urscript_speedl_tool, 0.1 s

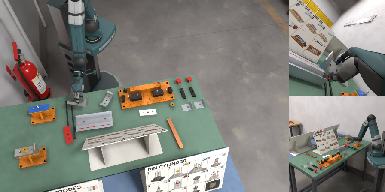R -300 1126 616, 0 84 -55, -10 -54 -83, 20, tips 16 23 125, 15 71 125, 6 45 62. Base. Camera 1259, 6 86 51, 100 -7 0

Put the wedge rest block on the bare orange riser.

speedl(in_tool([0.000, 0.000, 0.000, 0.00, 0.00, 0.00]), a=5)
rq_move(242)
set_thumb([0.000, 0.000, 0.000])
set_index([0.000, 0.000, 0.000])
set_middle([0.000, 0.000, 0.000])
set_base([-0.171, -0.001, 0.16])
